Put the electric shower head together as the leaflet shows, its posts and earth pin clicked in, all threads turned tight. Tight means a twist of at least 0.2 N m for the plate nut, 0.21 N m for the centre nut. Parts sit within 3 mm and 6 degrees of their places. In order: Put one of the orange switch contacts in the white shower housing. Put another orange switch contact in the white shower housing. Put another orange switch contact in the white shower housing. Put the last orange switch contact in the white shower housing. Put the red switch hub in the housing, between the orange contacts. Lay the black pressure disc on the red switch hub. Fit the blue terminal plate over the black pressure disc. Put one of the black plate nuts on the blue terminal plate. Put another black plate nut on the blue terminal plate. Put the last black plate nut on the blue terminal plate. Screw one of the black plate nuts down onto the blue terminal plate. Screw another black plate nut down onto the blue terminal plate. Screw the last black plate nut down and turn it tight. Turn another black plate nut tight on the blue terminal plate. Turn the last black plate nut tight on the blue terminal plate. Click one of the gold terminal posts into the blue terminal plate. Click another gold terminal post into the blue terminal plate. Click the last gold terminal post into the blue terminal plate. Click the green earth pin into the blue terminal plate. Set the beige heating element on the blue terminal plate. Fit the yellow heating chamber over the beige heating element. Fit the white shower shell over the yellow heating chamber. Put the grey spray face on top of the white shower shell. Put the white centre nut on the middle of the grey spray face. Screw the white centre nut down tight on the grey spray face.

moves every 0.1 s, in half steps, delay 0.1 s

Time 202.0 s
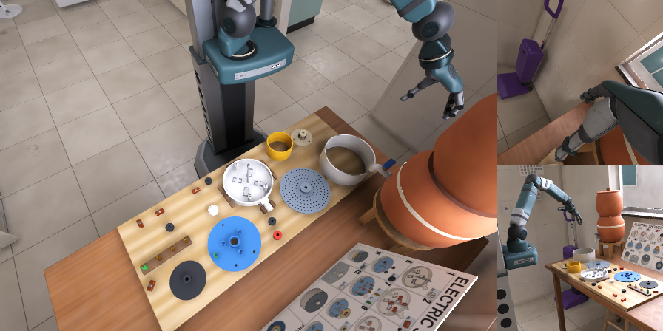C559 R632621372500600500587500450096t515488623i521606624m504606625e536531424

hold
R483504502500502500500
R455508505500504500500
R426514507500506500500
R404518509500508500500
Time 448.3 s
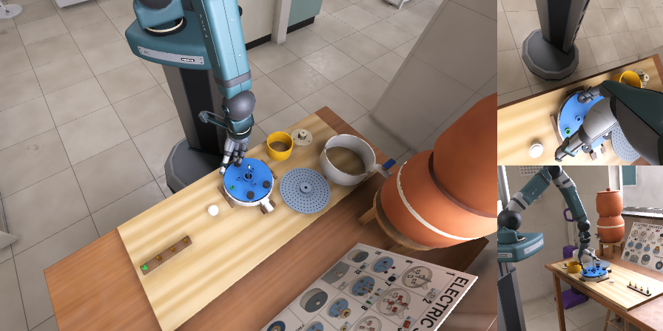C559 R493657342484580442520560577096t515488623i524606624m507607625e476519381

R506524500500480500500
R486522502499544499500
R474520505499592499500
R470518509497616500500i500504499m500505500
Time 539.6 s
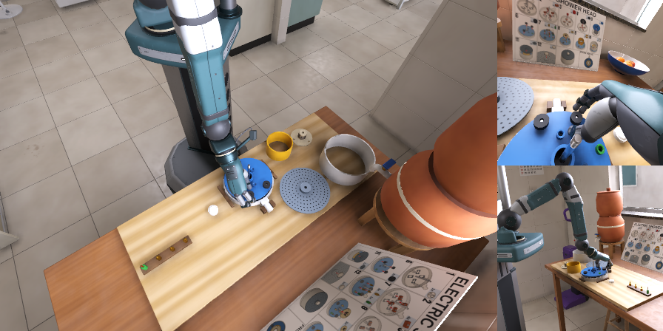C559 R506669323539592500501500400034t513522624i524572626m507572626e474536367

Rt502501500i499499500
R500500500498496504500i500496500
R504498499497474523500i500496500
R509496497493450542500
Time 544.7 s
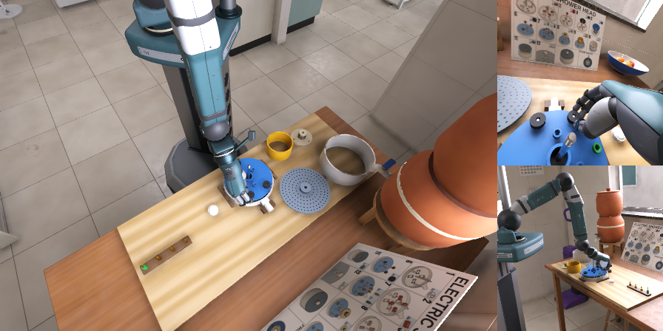C559 R505669323538592500501500400010t507537622i524565624m506559624e473536367

Rt500497500i500503500m500503500
Rt501495500i500505500m500505500
Rt505489501i500508500m501511501
Rt508487502i500505501m501511502
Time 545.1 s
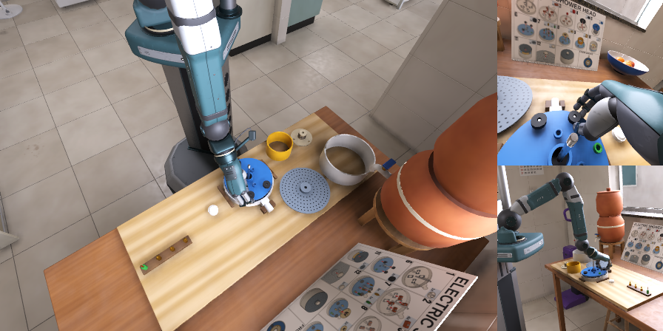C559 R505669323538592500501500400022t508530622i524571624m506565624e474536367

Rt507492502i500499501
R500500500500496503500m500502501
R504500499498476521500t501501501m500499500
R509498497495452541500
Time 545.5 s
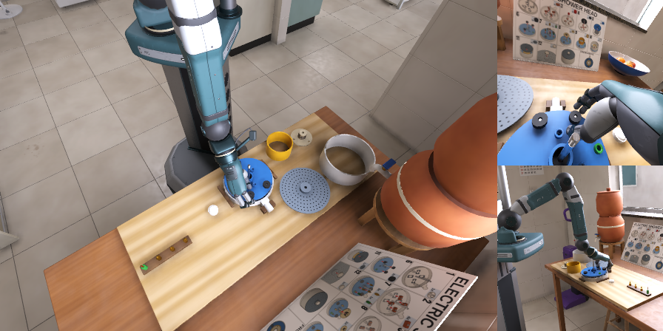C559 R506669323533594502507499400033t515523624i524570625m506571625e474535368

R510496499490440548500t500501500
R510496502486436546500
R507498504481434543500
R507500504475434540500
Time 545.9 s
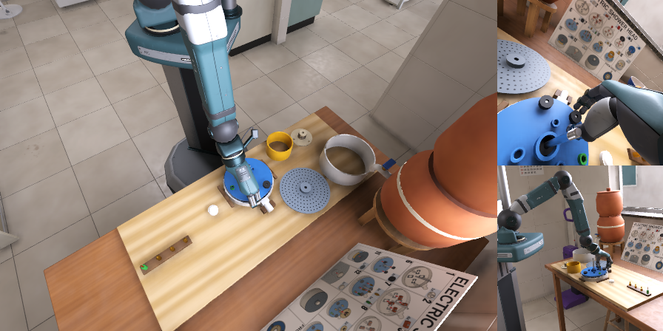C559 R506669323499600499551500414032t515524624i524570625m506571625e475533370

R507502507469434537500
R505502509468438533500
R503500509478462521500
R501500504491486508500
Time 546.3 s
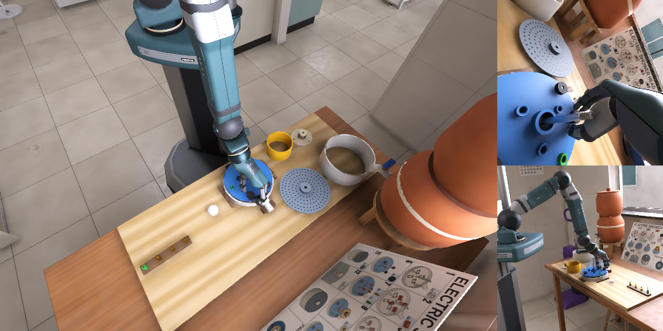C559 R506669324482595475581500441032t515524624i524571626m506571625e478533371

hold
R501500501500500500500
hold
hold
R501500501
R503500500i500498499
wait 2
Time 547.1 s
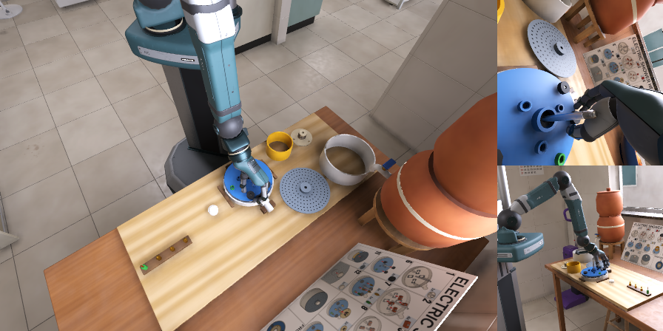C559 R507669323482595474582500442032t515524624i524571625m506571625e478533371

hold
Rt500504500i500501500m500495500
hold
Rt500504500m500495500
Rt500504500i500501500m500495500
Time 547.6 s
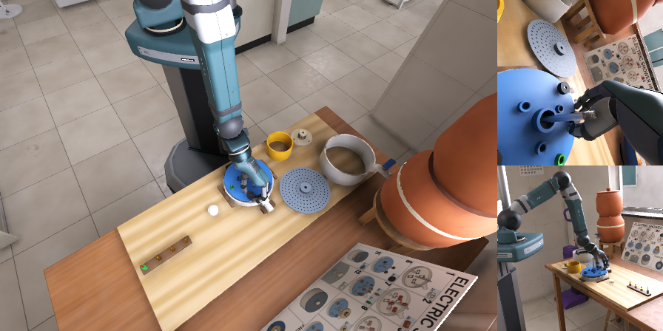C559 R507669324482595474582500442026t515527624i524571625m506566625e478533371

Rt500504500m500495500
Rt500504500m500495500
Rt501504499i500498500m500498499
Rt501514495i499493499m499493496
Rt502524491i499488498m499489494
Rt503526490i499487497m499487494
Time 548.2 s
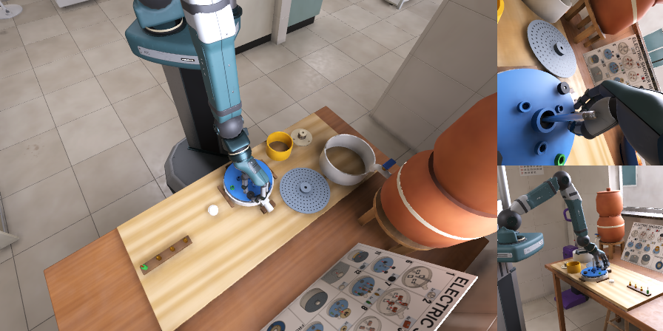C559 R507669324482595474582500442020t515531624i523570625m506562625e478533371

R501498499506510494500t503528489i499486496m500487494
R500498497516526488500t503527489
R499498496523538481500
R499498496523544478500i499488497
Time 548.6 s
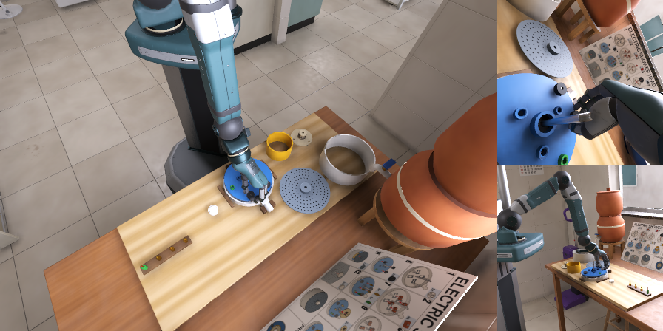C559 R506669323486598486571500430018t514531624i523567624m507563625e477533371

R499498496520544475500
R496498496519546474500i499495498m498485493
R496498496516546473500
R497498497513546471500t509526489m499486494
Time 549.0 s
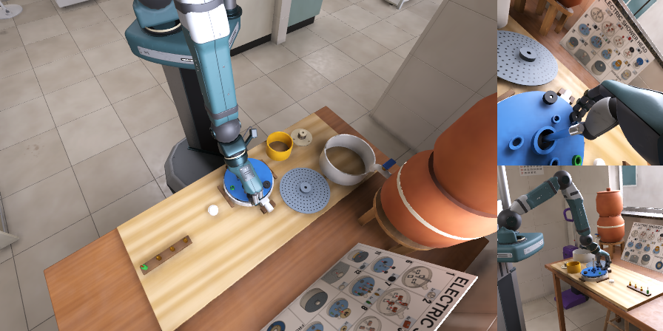C559 R506669323503600502546500411015t510533623i524564623m506563624e475533370

R496498498511546471500
R493500498509544469500t513525490i498494499
R493500498506544466500
R493502498505542465500
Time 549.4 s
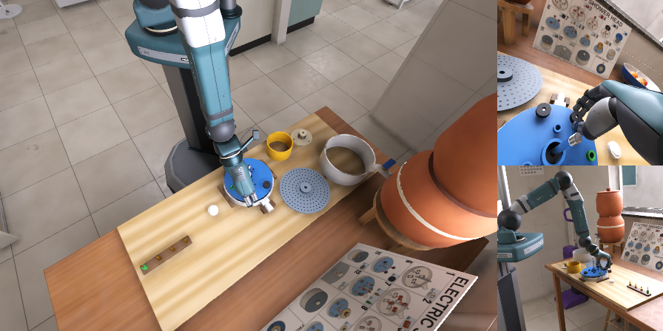C559 R506669323526597504516500401015t509534623i523565624m506564625e474534368

R494502500503532472500
R500502500502518484500t513524490i499492497m499485493
R501502499
hold
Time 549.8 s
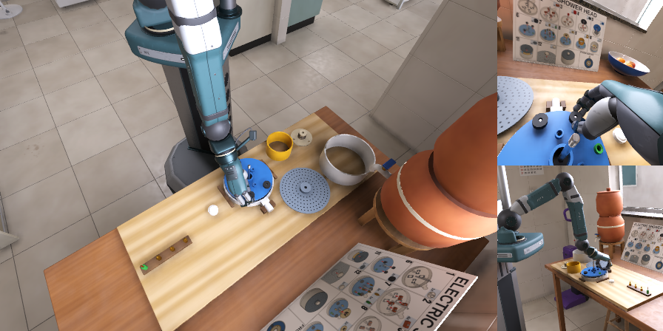C559 R506669323539592500501500400015t510534622i523565624m506564625e474536367

hold
Rt508513496i499496499m500492497
Rt500501500i500500501m500500501
Rt500498500i500502500m500502500
Rt500496500i500504500m500504500
R501502499500500500500t501496500i500504500m500505500
R500500500
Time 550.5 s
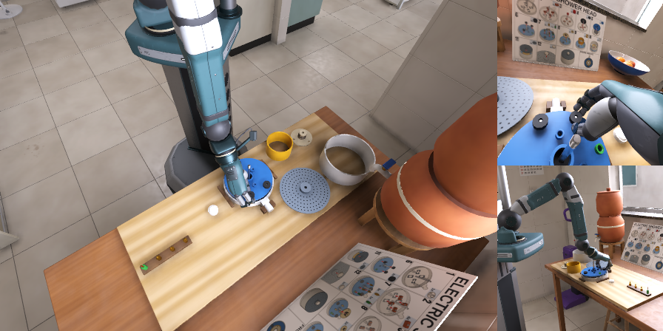C559 R506669323539592500501500400023t509530623i523569624m506567625e474536367

Rt501498500i500498500m500502500
Rt502496501
Rt503496501i500499500
Rt504496501i500502501m500501500
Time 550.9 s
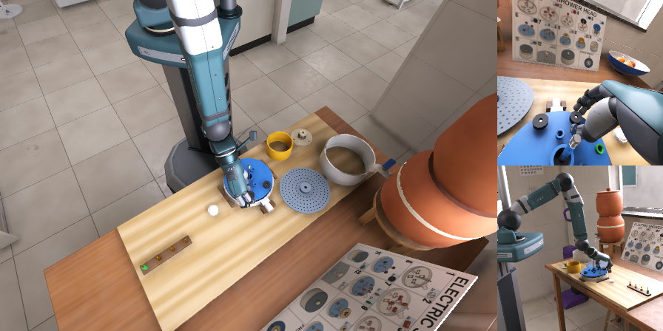C559 R506669323539592500501500400027t511526623i523567624m506569625e474536367

Rt504497501
hold
Ri500501500
R500484500
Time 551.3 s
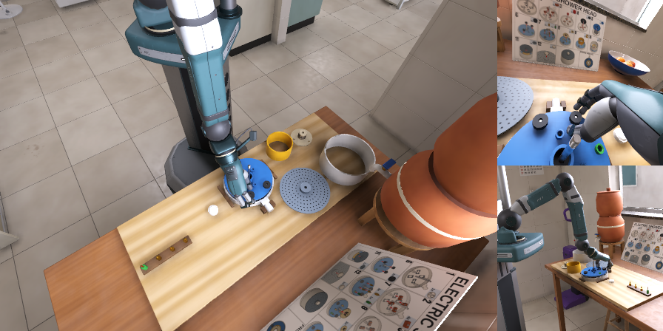C559 R506669323539592500501500400031t514523624i523569625m506570625e474536367

R500458500
R500430500
R500412500
R500416500
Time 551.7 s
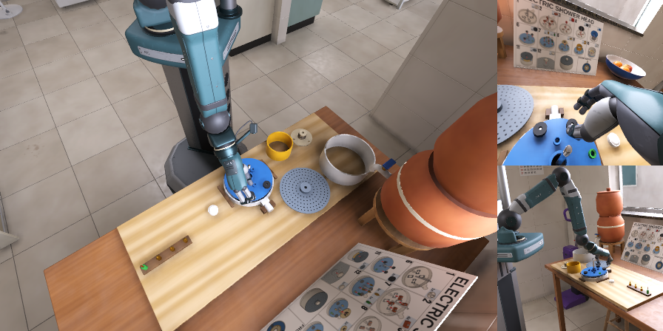C559 R506656323539592500501500400032t515523624i523570625m506570625e471525373

R501436501
R501464501
R501486499
R500498500
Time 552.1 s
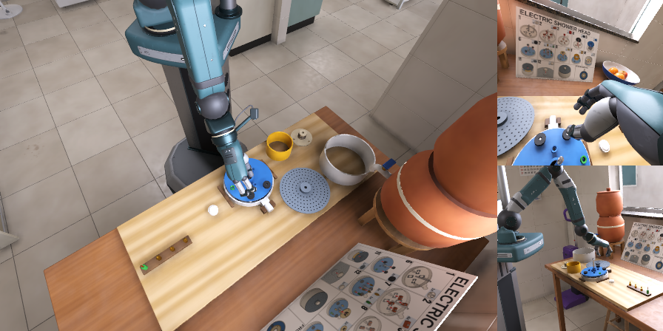C559 R506647323539592500501500400032t515523624i523570625m506570625e468517378

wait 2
Rt500499500i500502500
Rt500492501i499511502m499492496
Rt500479502i496523502m499481479
Rt501471500i494528499m499475461
